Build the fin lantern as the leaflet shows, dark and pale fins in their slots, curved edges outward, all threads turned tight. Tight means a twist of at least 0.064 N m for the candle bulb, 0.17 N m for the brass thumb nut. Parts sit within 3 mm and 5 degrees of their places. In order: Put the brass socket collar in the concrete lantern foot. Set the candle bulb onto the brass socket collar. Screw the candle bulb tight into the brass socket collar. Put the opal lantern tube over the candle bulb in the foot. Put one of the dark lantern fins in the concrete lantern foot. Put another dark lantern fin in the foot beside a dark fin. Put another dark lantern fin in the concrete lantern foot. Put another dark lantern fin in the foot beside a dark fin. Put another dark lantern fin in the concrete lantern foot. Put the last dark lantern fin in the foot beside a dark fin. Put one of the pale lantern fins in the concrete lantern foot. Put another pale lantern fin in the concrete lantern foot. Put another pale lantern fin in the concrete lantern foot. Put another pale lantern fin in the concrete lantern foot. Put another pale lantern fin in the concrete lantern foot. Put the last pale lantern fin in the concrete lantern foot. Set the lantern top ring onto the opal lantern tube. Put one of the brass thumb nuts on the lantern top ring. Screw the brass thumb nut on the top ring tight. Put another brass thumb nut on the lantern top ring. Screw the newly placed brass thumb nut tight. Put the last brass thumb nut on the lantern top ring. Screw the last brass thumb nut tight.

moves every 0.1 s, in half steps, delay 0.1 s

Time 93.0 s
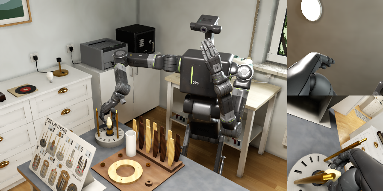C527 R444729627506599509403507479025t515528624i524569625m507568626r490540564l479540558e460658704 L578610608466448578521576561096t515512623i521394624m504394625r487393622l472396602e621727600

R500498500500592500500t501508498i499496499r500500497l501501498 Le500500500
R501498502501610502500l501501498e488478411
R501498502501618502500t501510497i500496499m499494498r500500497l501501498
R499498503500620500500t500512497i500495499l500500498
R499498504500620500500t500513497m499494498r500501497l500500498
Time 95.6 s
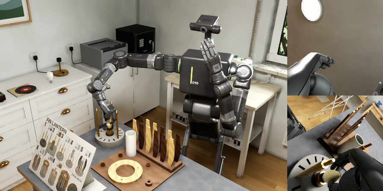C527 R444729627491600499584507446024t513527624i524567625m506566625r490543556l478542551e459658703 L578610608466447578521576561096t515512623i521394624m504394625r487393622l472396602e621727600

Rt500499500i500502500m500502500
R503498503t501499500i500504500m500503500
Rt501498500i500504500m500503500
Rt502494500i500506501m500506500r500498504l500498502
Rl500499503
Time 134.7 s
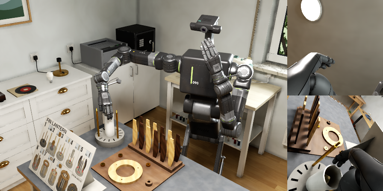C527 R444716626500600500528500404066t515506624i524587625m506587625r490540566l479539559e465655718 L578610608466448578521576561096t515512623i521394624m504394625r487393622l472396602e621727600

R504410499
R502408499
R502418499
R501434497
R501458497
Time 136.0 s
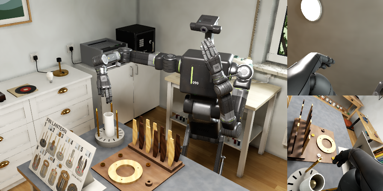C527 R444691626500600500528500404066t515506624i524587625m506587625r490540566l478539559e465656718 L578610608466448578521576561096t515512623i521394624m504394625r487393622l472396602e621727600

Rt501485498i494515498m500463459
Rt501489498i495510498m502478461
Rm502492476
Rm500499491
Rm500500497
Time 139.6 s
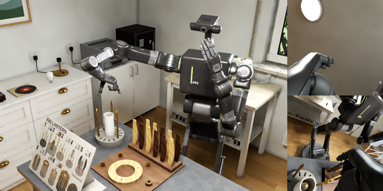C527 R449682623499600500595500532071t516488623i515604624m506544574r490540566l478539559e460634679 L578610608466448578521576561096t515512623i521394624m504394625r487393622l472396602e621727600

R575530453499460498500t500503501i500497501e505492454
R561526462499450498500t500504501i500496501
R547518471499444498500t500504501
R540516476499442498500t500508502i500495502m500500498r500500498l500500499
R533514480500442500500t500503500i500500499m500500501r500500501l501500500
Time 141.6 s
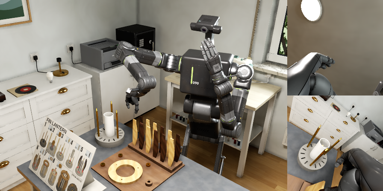C527 R481696602497600502433497574034t515513624i515580626m506544574r490540566l478539560e469628649 L578610608466448578521576561096t515512623i521394624m504394625r487393622l472396602e621727600

R525506487500424500500t500503500i500495500e501490508
R525508487501418502500t500506500i500495500e498490513
R529512486501412502500t500504500i500495500e493494522
R529512486501408502500t500506500i500495500e486502532
R529510486501406502500i500495500e481506543
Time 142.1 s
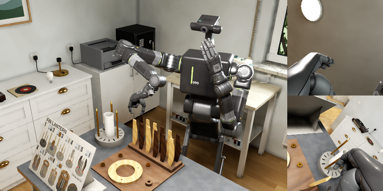C527 R487699598496600500401496511024t515519624i515573626m506544574r490540566l478539560e469626652 L578610608466447578521576561096t515512623i521394624m504394625r487393622l472396602e621727600

R531510485499404503500t500506500i500494500e476512553
R530512483498404501500t500504500i500494500e468538562
R528516484498410501500t500504500i500495500e464550567
R519528489498436501500t500504500
R511536496498464501500t500504500
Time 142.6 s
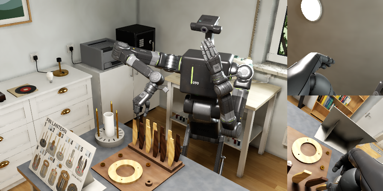C527 R494703594495600496424494436014t515525624i515565626m506544574r490540566l478539560e462633665 L578610608466448578521576561096t515512623i521394624m504394625r487393622l472396602e621727600

R506528498500486500500t499500500i500498500
Rt500504499i500494498m500500499r500500499l501500499
Rt500502500i499500500m499500500r499500500l501500500
Rm500500501r499500500
Rm500500501r500500501
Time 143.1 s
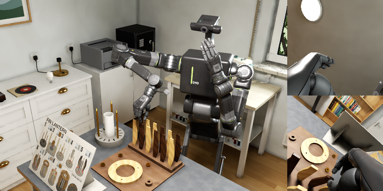C527 R494708594495600496431494428008t515529624i515562625m506544574r490540566l479539559e461637667 L578610608466448578521576561096t515512623i521394624m504394625r487393622l472396602e621727600

Ri500501500
hold
R500498500
hold
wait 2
R498510494503498497500e496516501
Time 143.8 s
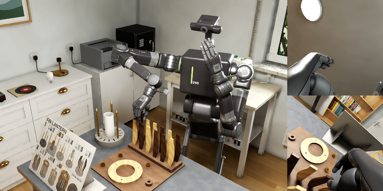C527 R494708594496600496430494428009t515529624i515563625m506544575r490540567l479539560e460637667 L578610608466448578521576561096t515512623i521394624m504394625r487393622l472396602e621727600

R494524487506496494500e494528500
R494530489e493530498
R499526496e495518498
R502514499500500500500
hold
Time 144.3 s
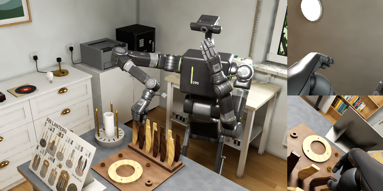C527 R493713592499600499432498427009t515529624i515563625m506544575r490540567l479539560e459642667 L578610608466448578521576561096t515512623i521394624m504394625r487393622l472396602e621727600

hold
R503498501t500503500i500497500
Rt500505500i501495500
Rt500505500
Rt500505500i501495500
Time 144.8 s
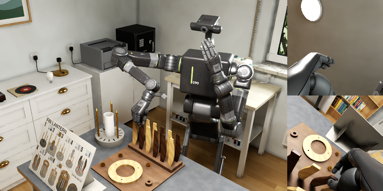C527 R493714592499600499432498427004t515533624i516560626m506544575r490540567l479539560e459642667 L578610608466448578521576561096t515512623i521394624m504394625r487393622l472396602e621727600

Rt500505500i500495500
Rt500504500i500495500
Rt499505500i500495500
Rt500502499i501497499r500500499
Rt500506497i501494497m500500498r500500498l500500499
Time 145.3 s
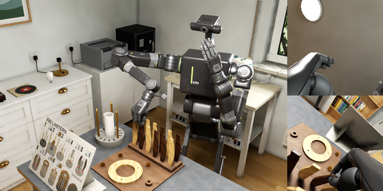C527 R493714592499600499432498427000t515537625i516555626m506544575r490540567l479539560e459642667 L578610608466448578521576561096t515512623i521394624m504394625r487393622l472396602e621727600

Rt501510496i502490496m500500497r500500497l500500497
R502496499m500500497r500500497
R503480501m500500497r500500497l501500497
R504464501m500500497r500500497l501501498
R504458501m500500497r500500497l501501498
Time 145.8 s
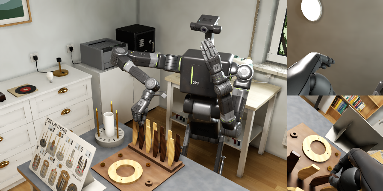C527 R493711592499600498432498427000t515538624i517554626m506544570r490540562l479540556e459641668 L578610608466448578521576561096t515512623i521394624m504394625r487393622l472396602e621727600

R503462501m500500497r500500497l500500498
R503476501
R502490499m500500497r500501497l500500498
hold
Rt502509497m500500497l500501498
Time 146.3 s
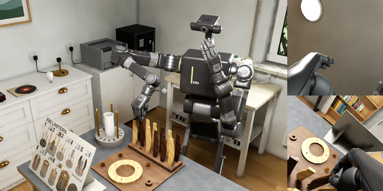C527 R493706592499600499432498427000t515538624i517554626m506544567r490540559l479540553e460639669 L578610608466448578521576561096t515512623i521394624m504394625r487393622l472396602e621727600

hold
R507492514m500501497r499501499
R517480537
R501474557l500501499
R465476571r500501499
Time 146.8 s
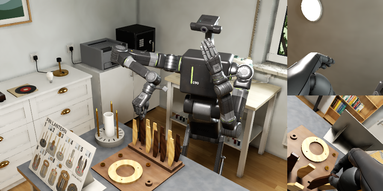C527 R494703598499600498432498427000t515538624i517554626m506545563r490541557l478541552e459640675 L578610608466447578521576561096t515512623i521394624m504394625r487393622l472396602e621727600

R434480578
R424482579
R426484580500514500500
R431488581501534502500
R436492583501558502500
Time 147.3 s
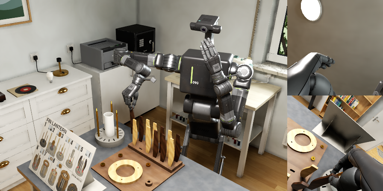C527 R475699619499600498424498435000t515538624i517554626m506545563r490542556l478542551e461656707 L578610608466448578521576561096t515512623i521394624m504394625r487393622l472396602e621727600

R440496584503582501500
R443498585503598501500
R444498583501602502500
R454496569501586502500
R473496539503552501500
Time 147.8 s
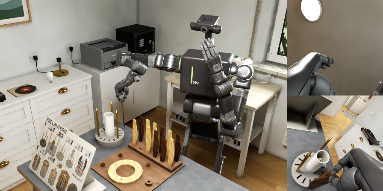C527 R462699638498600499400498499000t515538624i517554626m506545563r490542556l478542551e463660713 L578610608466448578521576561096t515512623i521394624m504394625r487393622l472396602e621727600

R489496517503524501500
R494498508501514504500
R496498508501512502500
R494498506503512501500
R494498508502512499500e501490502 Le499500498
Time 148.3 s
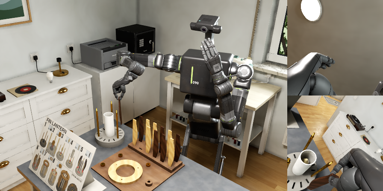C527 R459699643497600500402497519000t515538624i517554626m506545563r490542556l478542551e463659713 L578610608466448578521576561096t515512623i521394624m504394625r487393622l472396602e621727600

R494498508500512500500e501486504
R497498510500512500500e502484506 Le501500497
R496496508500512500500t503509497r500501499e502486506
R496498508500512500500
R494496508501512502500e501484504 Le498498501
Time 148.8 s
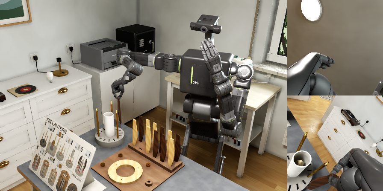C527 R457699646498600501404497529000t516538624i517554626m506545563r490543556l478542551e463657713 L578610608466448578521576561096t515512623i521394624m504394625r487393622l472396602e621727600

R494500508501512502500e504484505
R495500510500512500500e504482505
R494496508500512500500e504484505 Le500500494
R496496508500510500500e503488503
R497498510502510499500e503490503
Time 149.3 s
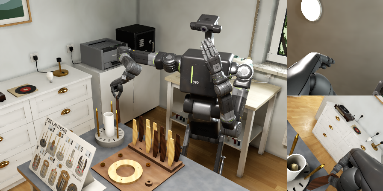C527 R455699648497600501408497539000t516538624i517554626m506545563r490543556l478542551e463653714 L578610608466448578521576561096t515512623i521394624m504394625r487393622l472396602e621727601

R494494508501512502500e503484503
R487498513500522500500e503474503
R479500520500534500500e503472501
R473498526500542500500e504464501
R473498526501544502500e503468497
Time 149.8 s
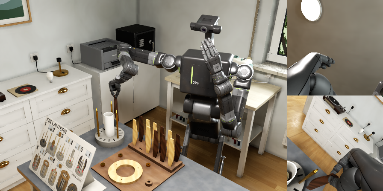C527 R451699652497600501418497556000t516538624i517554626m506545563r490543556l478542551e464649714 L578610608466448578521576561096t515512623i521394624m504394625r487393622l472396602e621727600

R471496525501546502500e502472493
R463496517500550500500e497474480
R456496507502552499500e493472473
R454500503502554499500e493466460
R453500497503556501500e495450449
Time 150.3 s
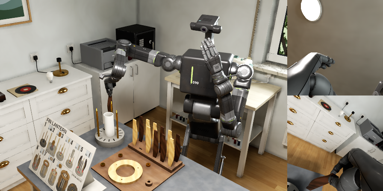C527 R442699657498600503449497586000t516538624i517554626m506545563r490543556l478542551e463642711 L578610608466448578521576561096t515512623i521394624m504394625r487393622l472396602e621727600

R451498487501556502500e498436433
R450496479500554500500e501432417
R452496476500556500500e504440408
R448496467500564500500e508448381
R446498455501572502500t501508498i501490496e503480368
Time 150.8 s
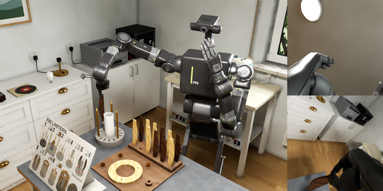C527 R429699653500600505497495600000t516538624i517554626m506545563r490543556l478542551e463627692 L578610608466448578521576561096t515512623i521394624m504394625r487393622l472396602e621727600

R453498442501574502500
R475502434498568501500
R503504435498556501500
R534504450498530501500
R548510469498510501500
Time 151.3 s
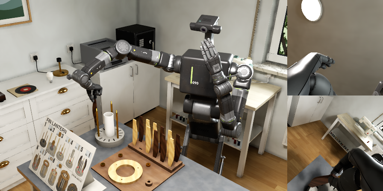C527 R423700637503600505552495585000t516537624i516554625m506545563r490543556l478542551e464630662 L578610607466447578522576561096t515512623i521394624m504394625r487393622l472396602e621727600

R539520484
R520524495
R506516498500500500500
hold
hold
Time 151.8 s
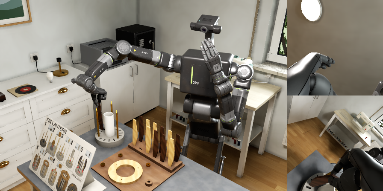C527 R428705635502600504553495585000t516537624i516554625m506545563r490543556l478542551e464630662 L578610608466448578521576561096t515512623i521394624m504394625r487393622l472396602e621727600

hold
hold
R503496503
R503496503
R504496505
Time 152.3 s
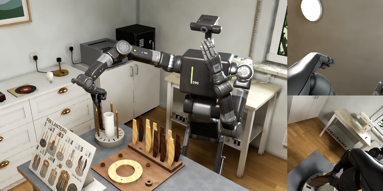C527 R428705635502600504553496585000t516537624i516554625m506545563r490543556l478542551e464630662 L578610608466448578521576561096t515512623i521394624m504394625r487393622l472396602e621727600

hold
hold
hold
R501498502496492501500
R501500502491486505500t501510497i501492497
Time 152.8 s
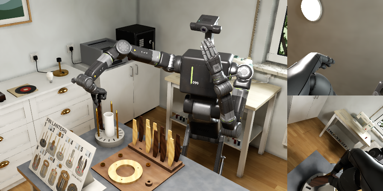C527 R428705635502600504552496585000t516537624i516554625m506545563r490543556l478542551e464629662 L578610608466448578521576561096t515512623i521394624m504394625r487393622l472396602e621727600

R501502502493488504500
R501502502497494503500
R501502502498498501500
hold
hold
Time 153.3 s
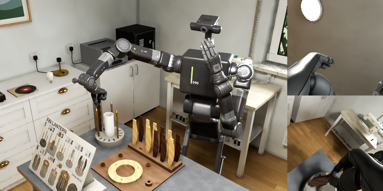C527 R428706635500600499546501589000t516538624i516554625m506545563r490543556l478542551e464628665 L578610608466448578521576561096t515512623i521394624m504394625r487393622l472396602e621727600

hold
hold
hold
hold
R504496499
hold
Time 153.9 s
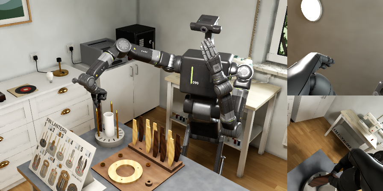C527 R428706635500600499546501589000t516538624i516554625m506545563r490543556l478542551e464628665 L578610608466448578521576561096t515512623i521394624m504394625r487393622l472396602e621727600

hold
hold
R503502501
R503506503
R503506503
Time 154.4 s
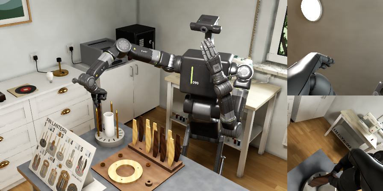C527 R428706635500600499546501589000t516538624i516554625m506545563r490543556l478542551e464628665 L578610608466448578521576561096t515512623i521394624m504394625r487393622l472396602e621727600

R503506503
hold
hold
hold
hold
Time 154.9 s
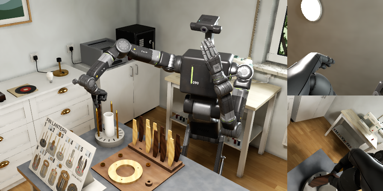C527 R428707635500600499546501589000t516538624i516554625m506545563r490543556l478542551e463629665 L578610608466448578521576561096t515512623i521394624m504394625r487393622l472396602e621727600

hold
R504492499
R502486499
R503488501
R503496501
hold
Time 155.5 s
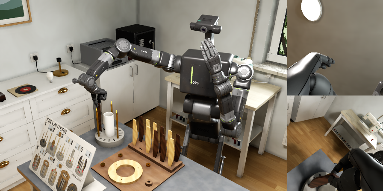C527 R428706635500600499546501589000t516538624i516554625m506545563r490543556l478542551e464628666 L578610608466448578521576561096t515512623i521394624m504394625r487393622l472396602e621727600

hold
hold
R504498505
R504500507
hold
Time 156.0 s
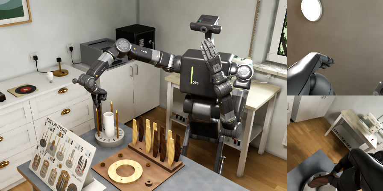C527 R428707636500600499546501589000t516538624i516554625m506545563r490543556l478542551e464628666 L578610608466448578521576561096t515512623i521394624m504394625r487393622l472396602e621727600

R503498503
hold
hold
R504500501
R505502502
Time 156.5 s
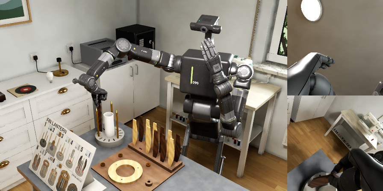C527 R428707636500600499546501589000t516538624i516554625m506545563r490543556l478542551e463628666 L578610608466448578521576561096t515512623i521394624m504394625r487393622l472396602e621727600

R505506502
R503506501
hold
hold
hold
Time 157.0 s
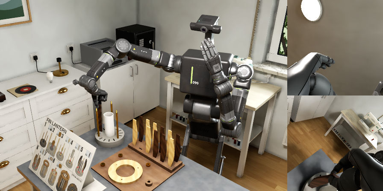C527 R428708636500600499546501589000t516538624i516554625m506545563r490543556l478542551e463629666 L578610608466448578521576561096t515512623i521394624m504394625r487393622l472396602e621727600

R501502496
R499508492
R497512492
R499512496
R502506499
hold
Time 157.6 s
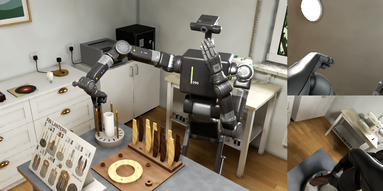C527 R428711635500600499546500589000t516538624i516554625m506545563r490543556l478542551e463631664 L578610608466447578521576561096t515512623i521394624m504394625r487393622l472396602e621727600

hold
Rt500510497
hold
Rt500505498i501496498
Rt501500500i500499500
Rt500499500i500501500
Rt500498500i500501500
Rt500498500i500502500
